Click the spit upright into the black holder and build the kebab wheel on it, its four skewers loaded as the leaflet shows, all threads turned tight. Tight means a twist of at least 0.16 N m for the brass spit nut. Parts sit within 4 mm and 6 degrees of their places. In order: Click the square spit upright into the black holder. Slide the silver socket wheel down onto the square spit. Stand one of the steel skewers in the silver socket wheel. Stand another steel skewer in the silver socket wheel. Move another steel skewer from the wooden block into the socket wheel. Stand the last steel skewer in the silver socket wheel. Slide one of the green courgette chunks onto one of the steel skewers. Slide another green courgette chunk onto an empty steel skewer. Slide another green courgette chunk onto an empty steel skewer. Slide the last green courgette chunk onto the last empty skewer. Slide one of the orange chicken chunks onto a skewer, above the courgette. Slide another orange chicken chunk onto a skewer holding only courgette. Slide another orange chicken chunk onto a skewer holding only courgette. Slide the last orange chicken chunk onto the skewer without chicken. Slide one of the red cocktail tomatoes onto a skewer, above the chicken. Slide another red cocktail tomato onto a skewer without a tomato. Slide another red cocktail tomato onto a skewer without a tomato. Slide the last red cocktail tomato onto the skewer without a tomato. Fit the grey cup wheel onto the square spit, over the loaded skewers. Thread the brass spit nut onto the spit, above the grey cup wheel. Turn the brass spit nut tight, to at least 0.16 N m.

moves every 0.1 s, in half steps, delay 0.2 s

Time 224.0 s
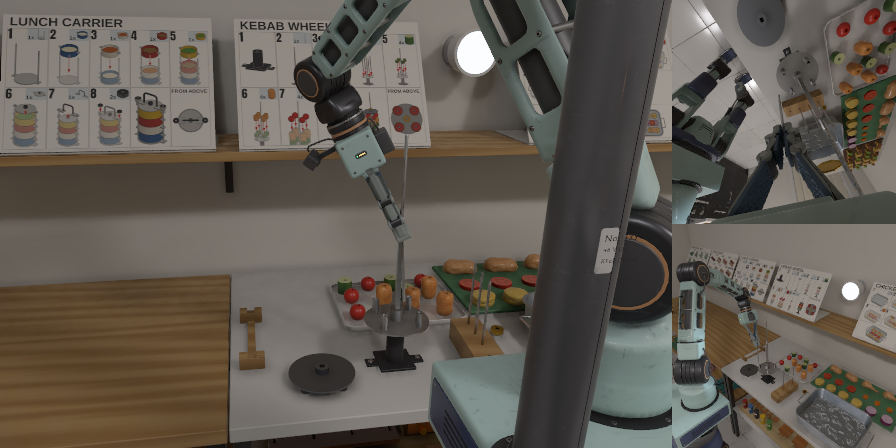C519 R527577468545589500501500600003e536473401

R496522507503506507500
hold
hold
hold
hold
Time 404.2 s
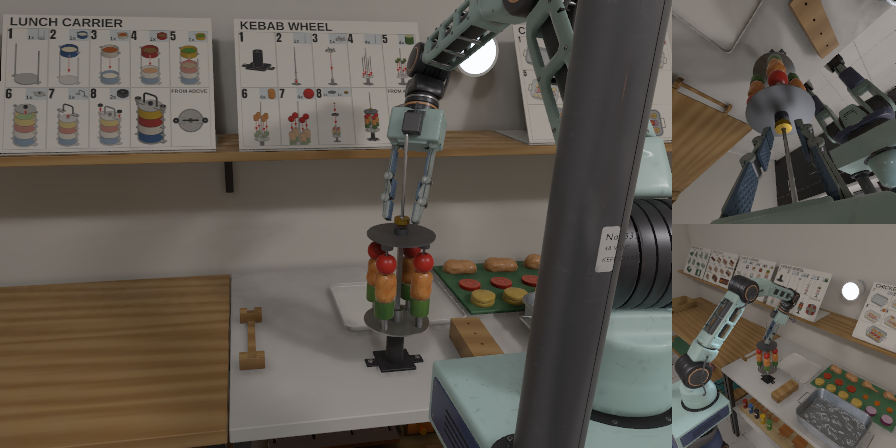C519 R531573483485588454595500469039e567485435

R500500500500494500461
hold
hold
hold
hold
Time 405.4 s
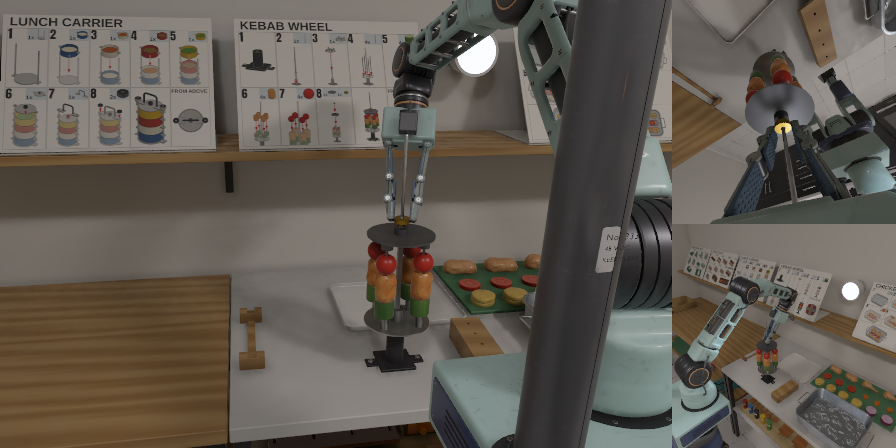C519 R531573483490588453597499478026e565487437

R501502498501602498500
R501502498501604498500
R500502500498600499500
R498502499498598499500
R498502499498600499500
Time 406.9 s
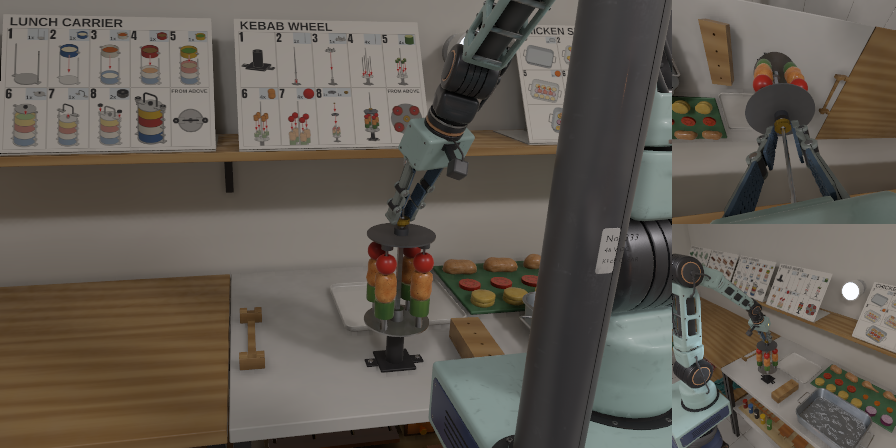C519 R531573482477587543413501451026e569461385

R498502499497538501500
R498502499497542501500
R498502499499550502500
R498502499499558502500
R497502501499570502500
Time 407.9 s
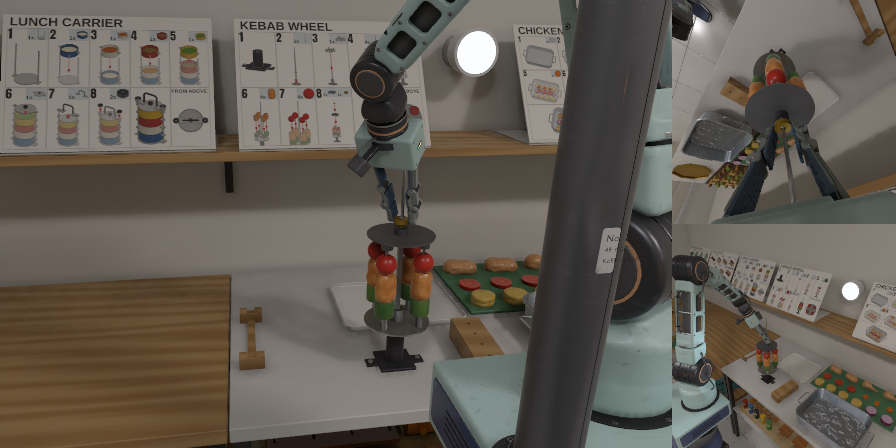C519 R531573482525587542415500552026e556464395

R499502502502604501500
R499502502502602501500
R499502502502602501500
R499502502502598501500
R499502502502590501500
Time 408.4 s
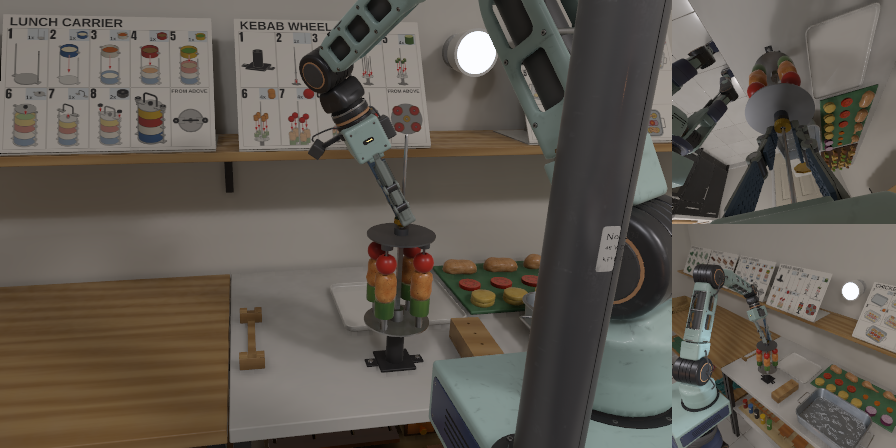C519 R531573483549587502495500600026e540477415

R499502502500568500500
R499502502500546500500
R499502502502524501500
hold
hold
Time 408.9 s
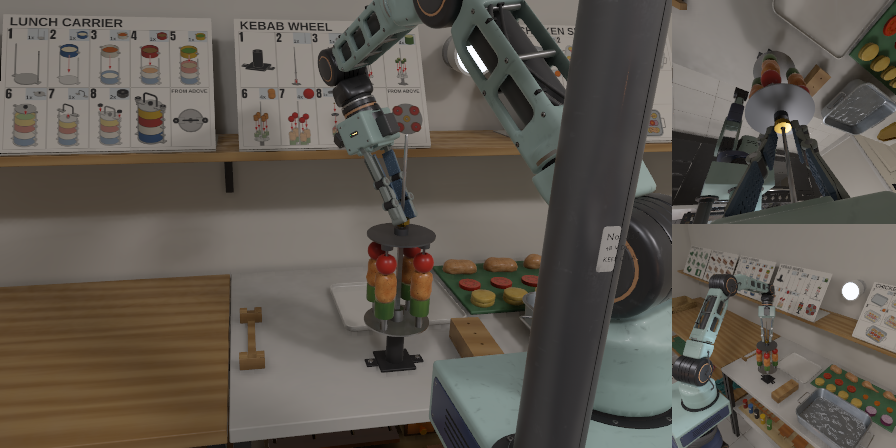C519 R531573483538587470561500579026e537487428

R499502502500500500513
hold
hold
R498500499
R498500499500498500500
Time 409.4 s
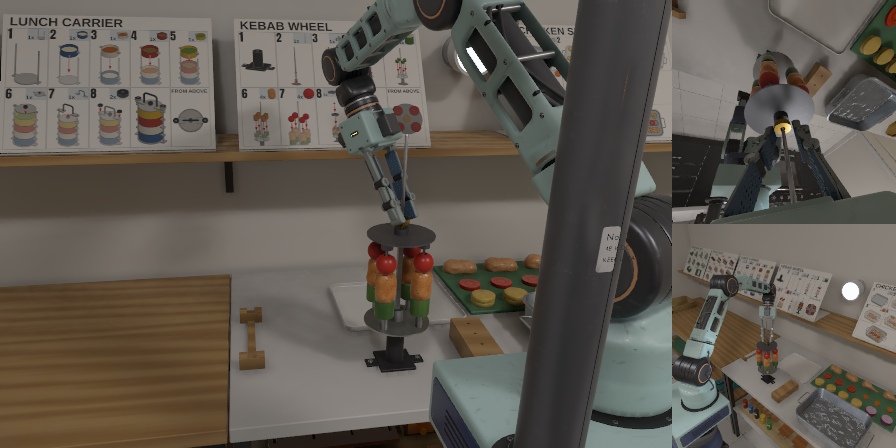C519 R531573483537588469564500577035e537487428

R498500499500482500500
R498500499500460500500
R499498497500432500500
R501498498500410500500
R498498499500402500500e528446437
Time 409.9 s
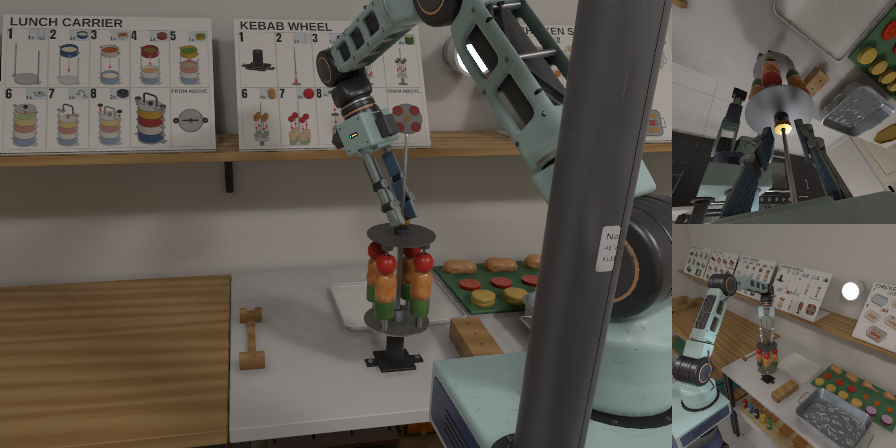C519 R530574483540588473557500582039e537486426

R498498499500398500500
R501498498501396503500
R501498498501400503500
R501498498500400500500
R501500498500400500500
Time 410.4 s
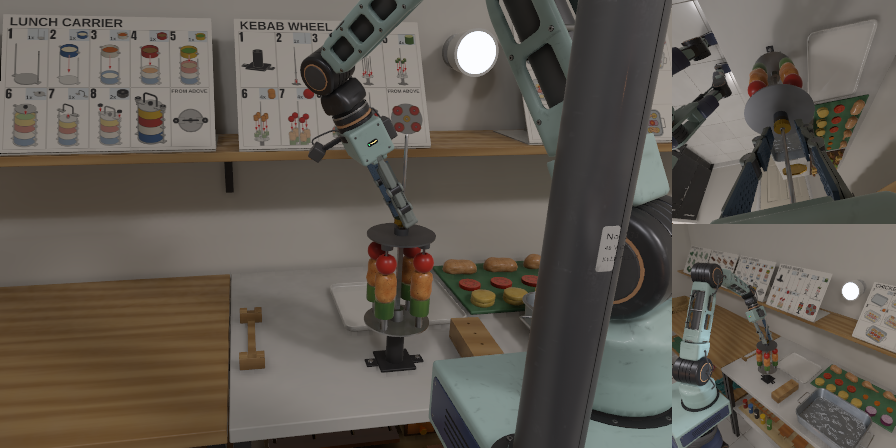C519 R530574483545588517465499594039e545472409

R501500498500398500500
R501500498499402502500
R501500498499414502500
R502500501499428502500
R500500500500442500500
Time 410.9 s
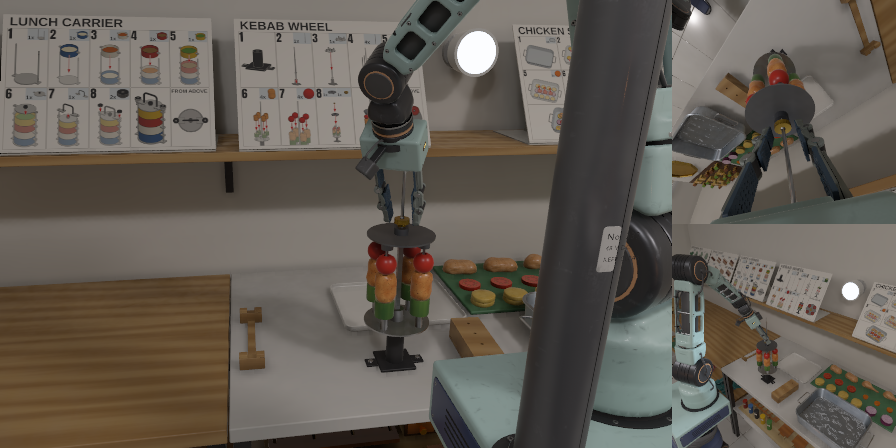C519 R531574482513587547404500527039e561462390

R499500502500452500500
R499498502500458500500
R502500501498460499500
R503502499498462499500
R500502500500460500500
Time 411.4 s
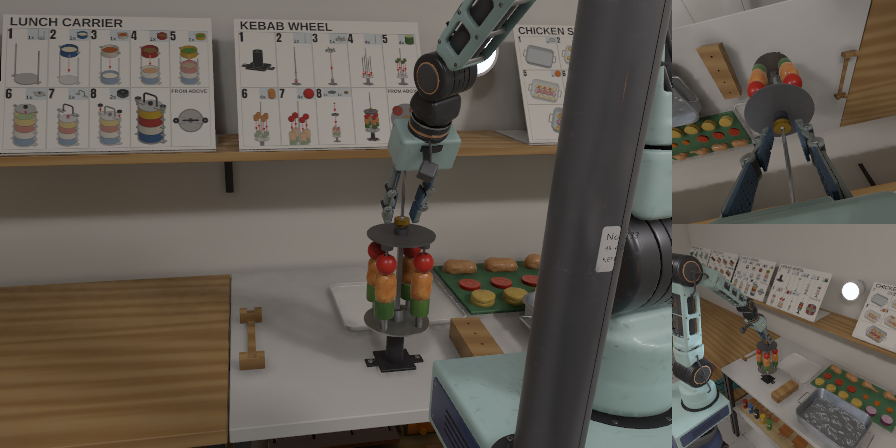C519 R531574482487587547404499474039e568461385

R500500500500458500500
R500500500500452500500
R499500502500442500500
R499500502500430500500
R501500503500414500500e504514562
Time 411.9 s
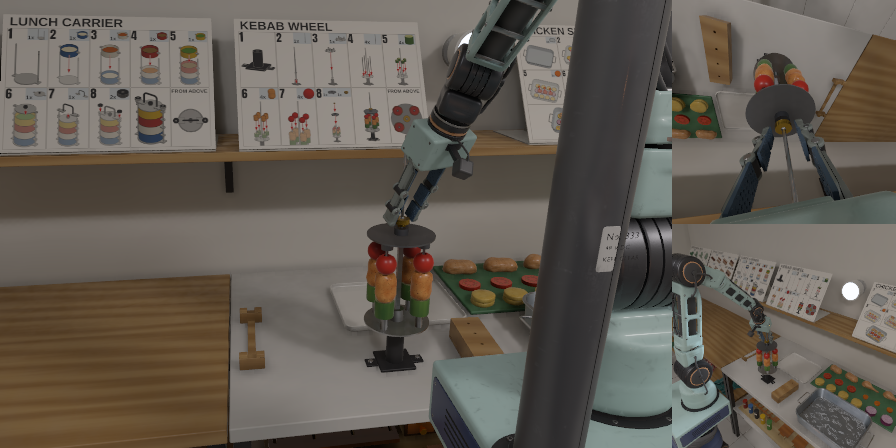C519 R531574482471588538421500439039e570461387

R501500503502404501500
R499500502502398501500
R501502503500398500500
R499502502500396500500
R499502502499396502500
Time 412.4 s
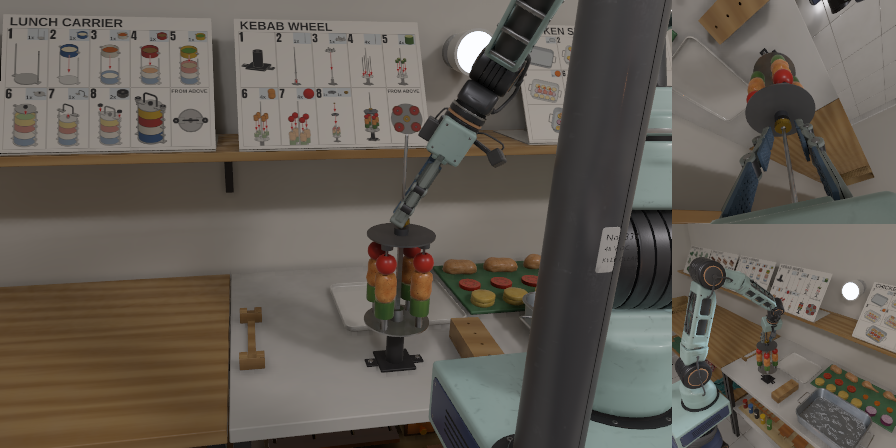C519 R531573483452588506488501401039e571466405

R500502500500398500500
R500502500500400500500
R496500500500402500500
R497500501498412499500
R498500499500434500500
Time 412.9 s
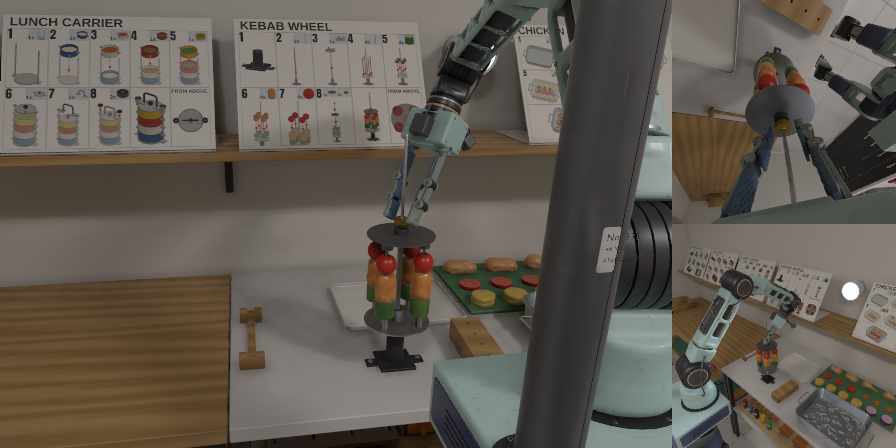C519 R532573483469588464576500435039e570480429

R498502499500456500500
R500500500500480500500
R500500500500494500461
hold
R498500499500500500500
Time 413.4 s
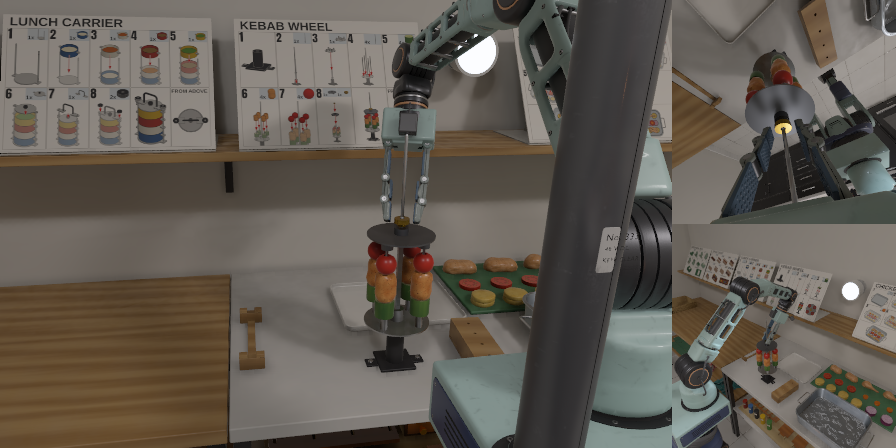C519 R531573483492588453598499483039e565487438

hold
hold
R500500500
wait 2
R500500500500520500500e502490489
R500500500500544500500
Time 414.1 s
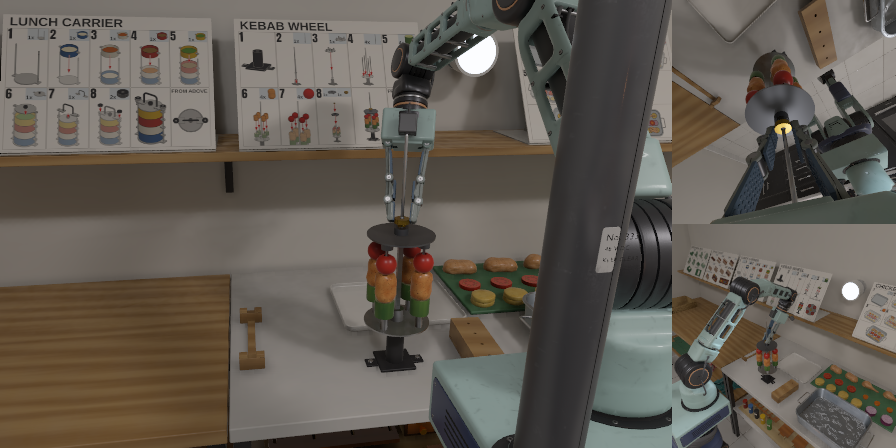C519 R531574483492588453599499483026e565488438

R501500498500570500500
R501500498500590500500
R501500498500600500500
R501500498500600500500
R498500499498602499500
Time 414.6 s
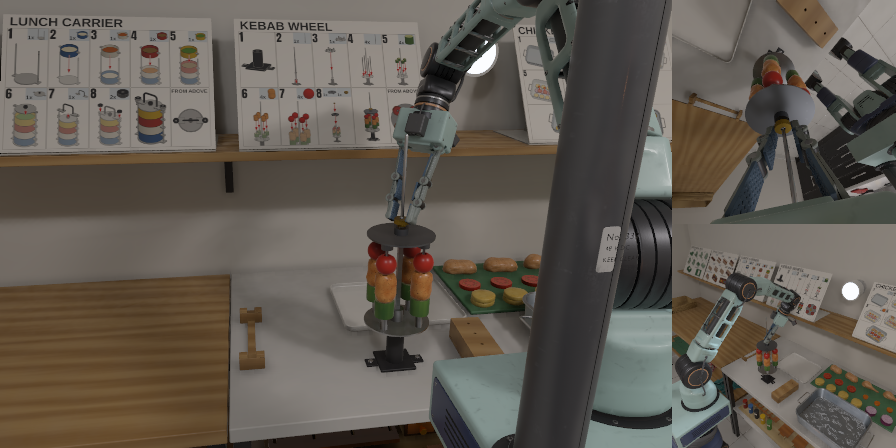C519 R531574483470588462578500438026e569480430

R498500499498600499500
R498500499498600499500
R498500499498600499500
R498500499498600499500
R498500499498594499500
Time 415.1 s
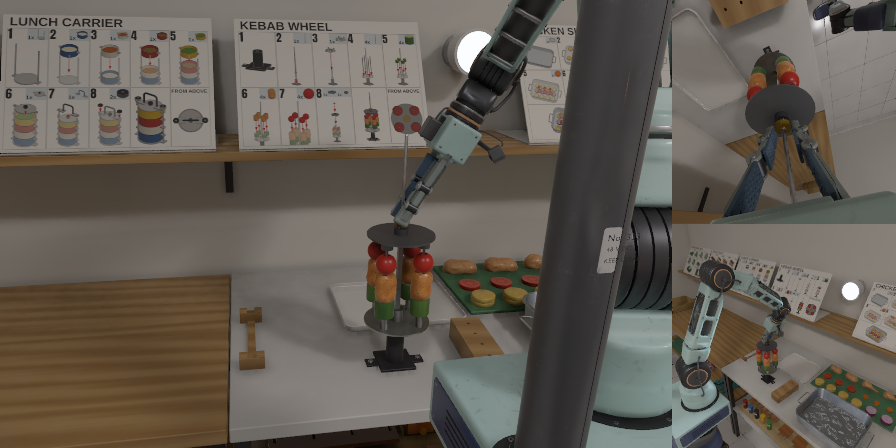C519 R532574482451587503495501400026e572467407

R498500499498582499500
R500500500497570501500
R500500500499556502500
R500500500499546502500
R500500500499540502500
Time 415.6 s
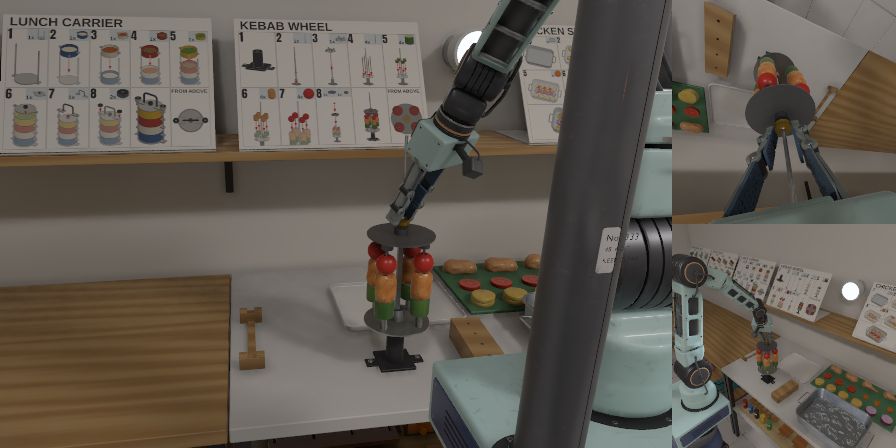C519 R531574482470587538423501436026e569461387

R498500499499538502500
R498500499499540502500
R498500499499540502500
R498500499499542502500
R498502499499548502500
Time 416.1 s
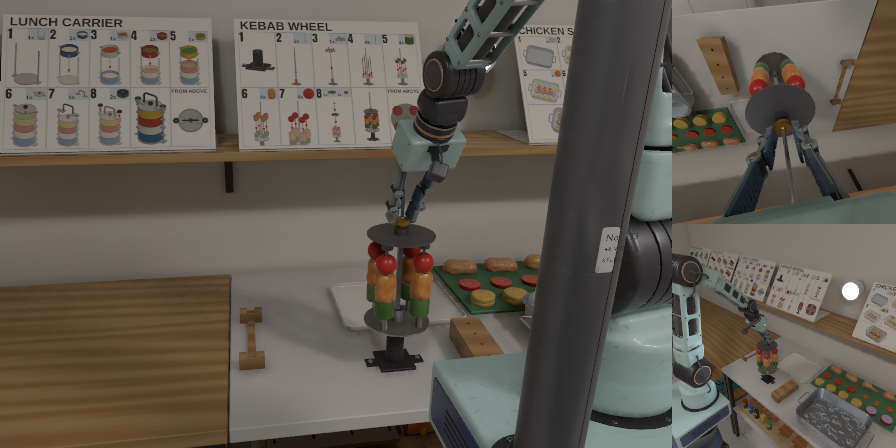C519 R531574482486587547404500471026e568461385

R497500501499558502500
R497500501499570502500
R499500502499582502500
R499500502500594500500
R499500502502600501500
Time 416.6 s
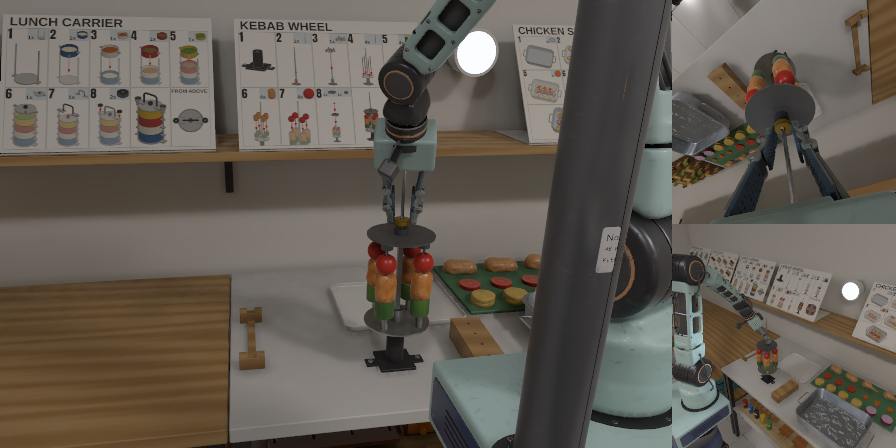C519 R531574482510587548402500521026e562462389

R499502502502600501500
R499502502502604501500
R499502502502604501500
R501502503502600501500e459552571
R501502503503600499500
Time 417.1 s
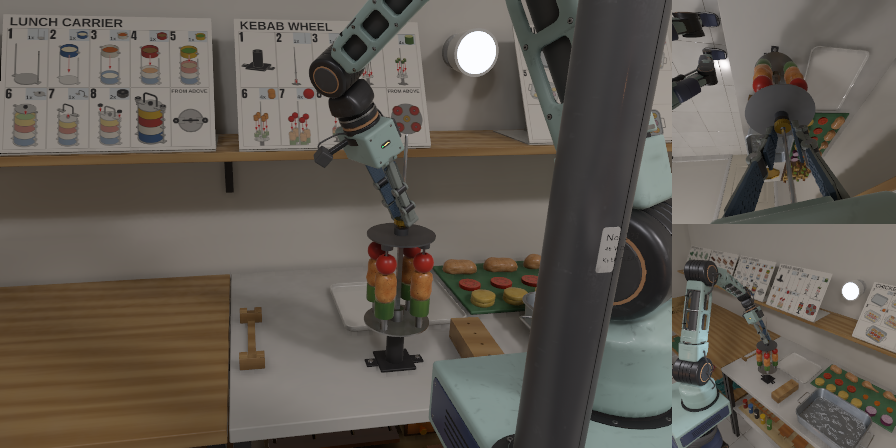C519 R531574482544588520459500591026e545471407

R501502503503596499500
R501502503502588501500
R501502503502568501500
R500502500503542499500
R500502500503522499500
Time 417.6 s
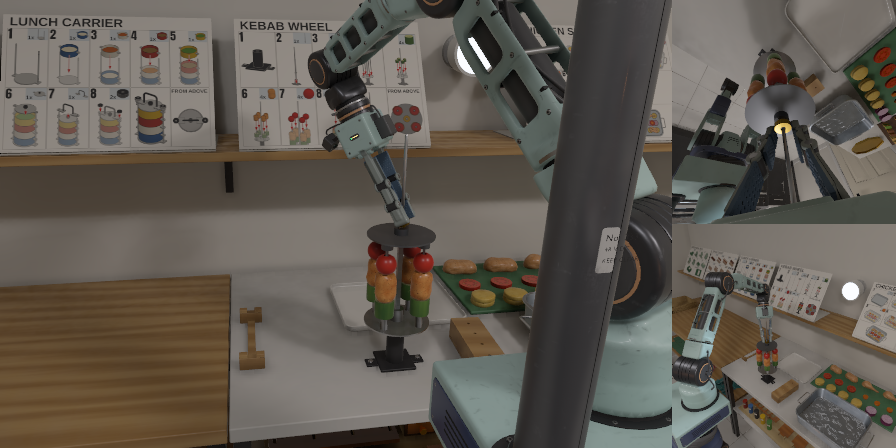C519 R531574483543587477547500588026e537485425

hold
hold
R499500502502500501513
hold
R500500500
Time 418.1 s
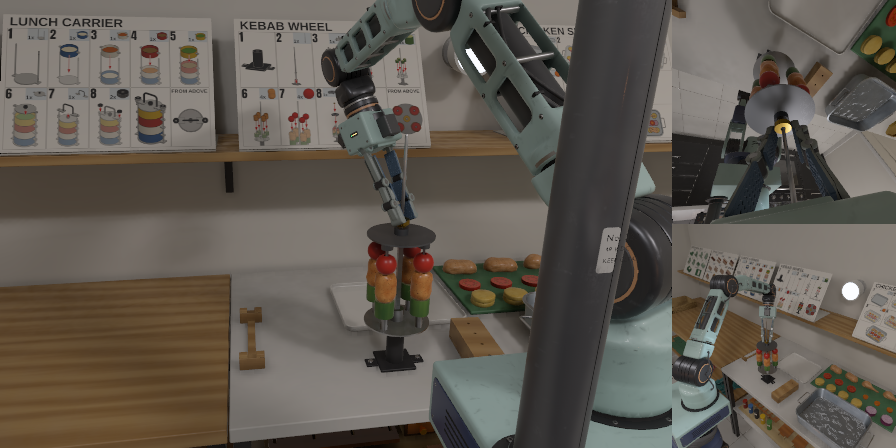C519 R531574483537587469564500577026e537488428

hold
R500500500500496500500
R500500500500482500500
R498500499500462500500
R499500497500434500500
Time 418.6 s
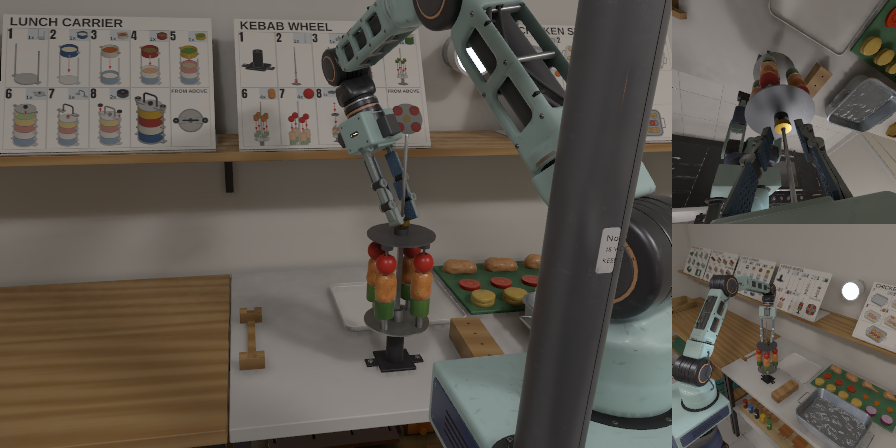C519 R531574483537588470564500577039e537487428

R501500498500412500500
R499498497500400500500e526446436
R499496497502398501500
R500498500502398501500
R501498498500398500500
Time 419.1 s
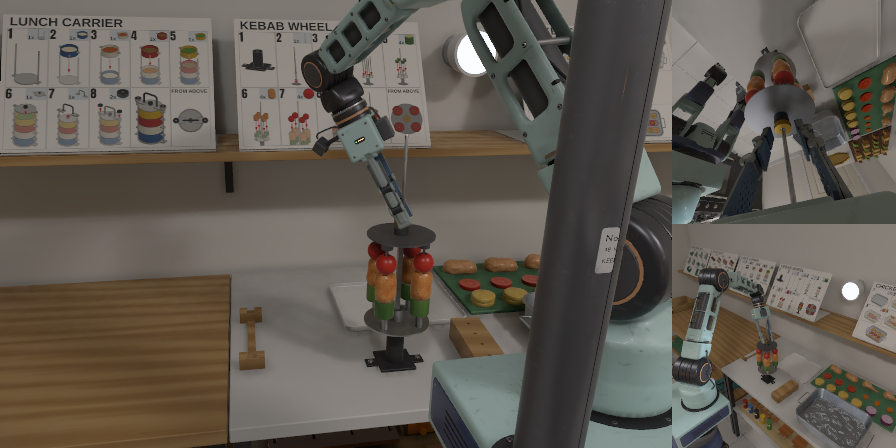C519 R530574483548588498504500600039e539478416

R499498497500398500500
R501498498499400502500
R501500498499398502500
R503500499500404500500
R500500500500414500500
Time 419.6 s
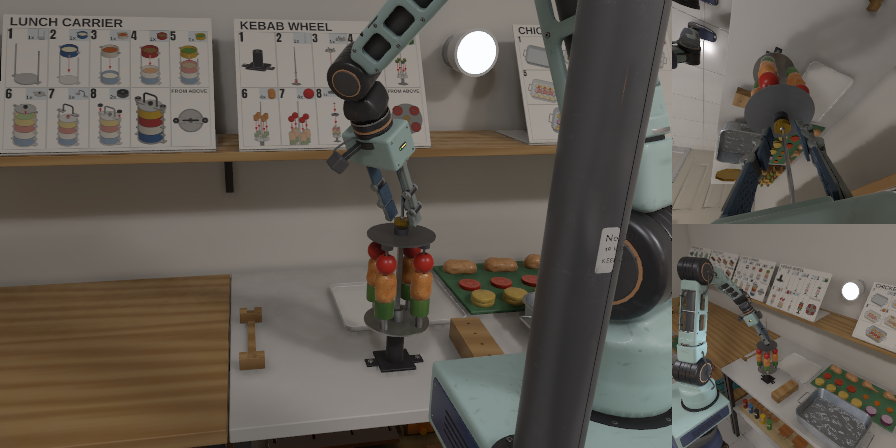C519 R530574482532587537426499567039e555465397

R500500500499428502500
R500500500499442502500
R502500501500452500500
R502498501500458500500
R500500500500460500500
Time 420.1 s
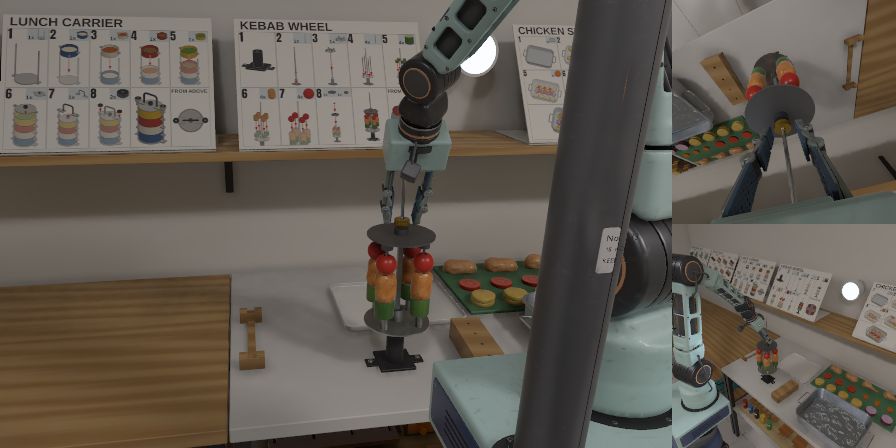C519 R531574482496587549400499493039e567461385

R500500500500462500500
R500500500498462499500
R501500503498458499500
R500502500500452500500
R500502500500442500500
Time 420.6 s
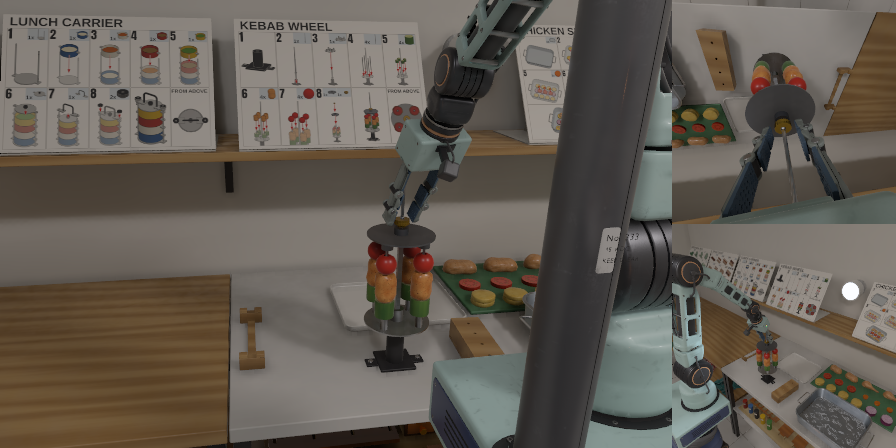C519 R531574482478587543411500454039e569461385

R499500502502430501500
R500500504502416501500
R501500503500404500500
R501500503500398500500e504530595
R501502503500396500500
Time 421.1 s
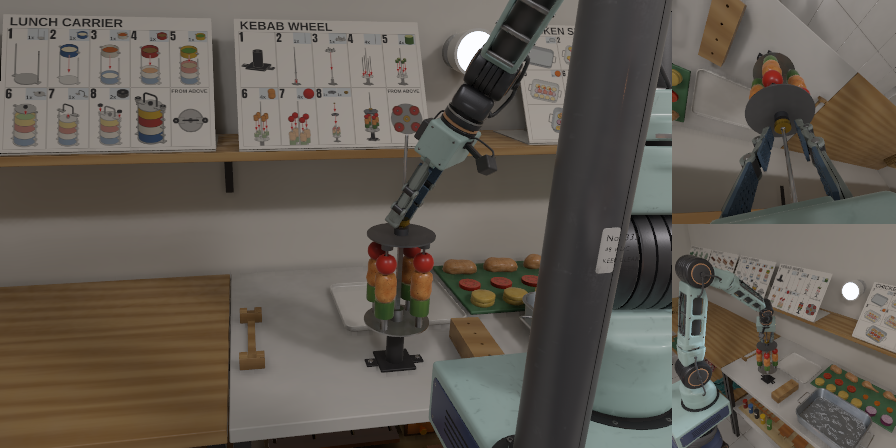C519 R531574482460587527444500417039e571463395

R497502501500398500500
R500502500499400502500
R500500500499398502500
R497500501500398500500
R496502500500404500500
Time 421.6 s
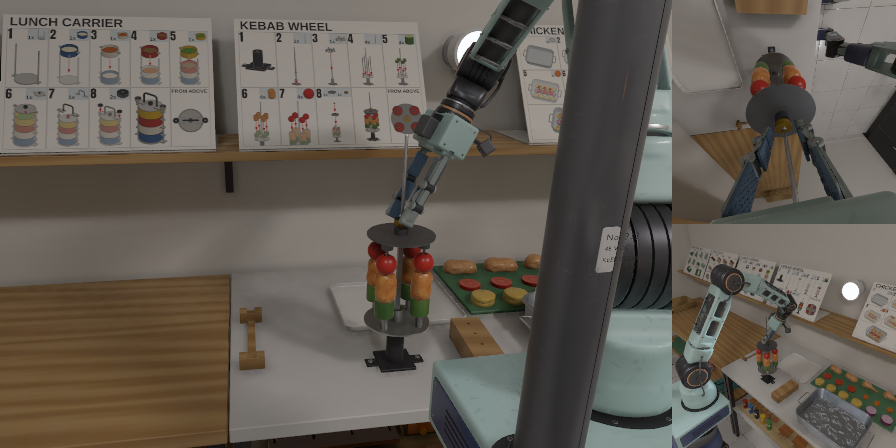C519 R531574483457588479545500410039e572473421

R498502499500410500500
R500500500500432500500
R498500499500456500500
R498500499500478500500
R500500500500494500461
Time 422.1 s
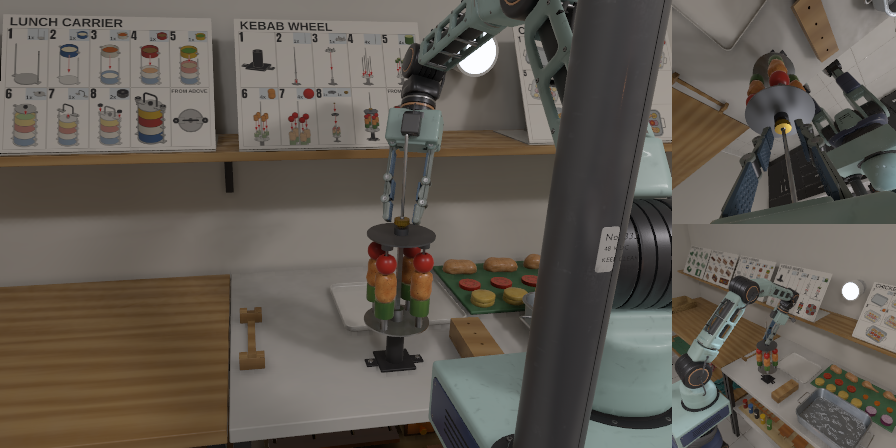C519 R531574483488588453596500474039e566486437

hold
hold
hold
hold
hold
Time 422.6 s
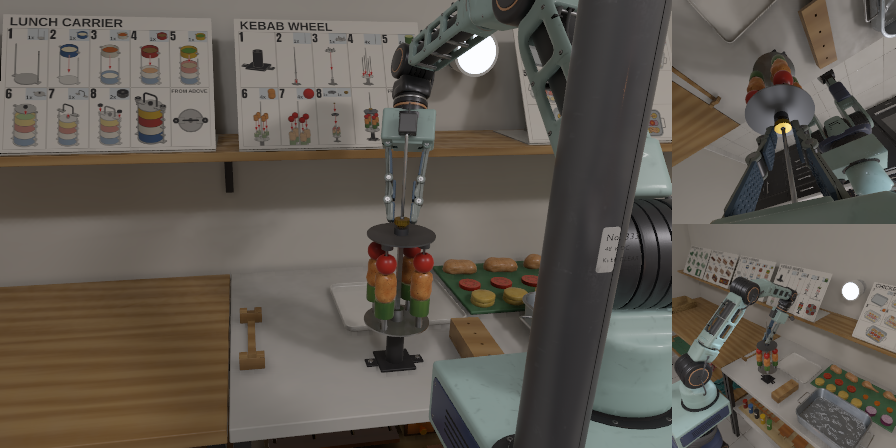C519 R531574483492588452599499483026e565488438

hold
hold
R500500500500520500500e502490489
R500500500500544500500
R501500498500570500500
R501502498500590500500
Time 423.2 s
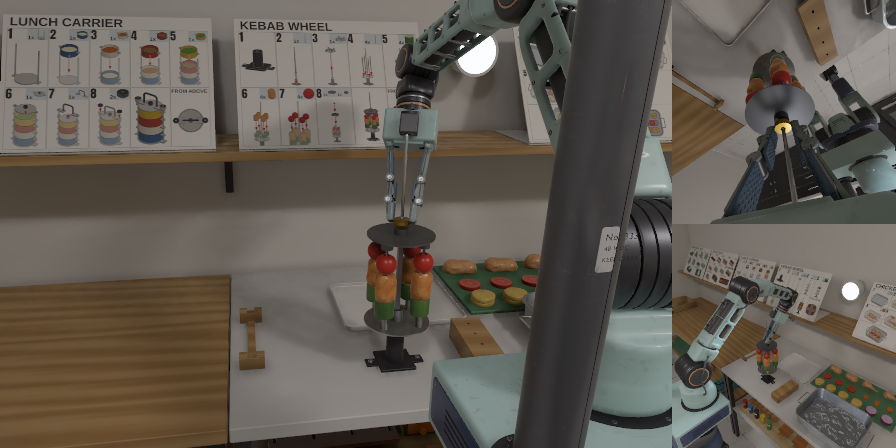C519 R531574483487588454596500473026e565487437

R501502498500598500500
R501500498498602499500
R500500500499600497500
R498500499499602497500
R498500499498600499500
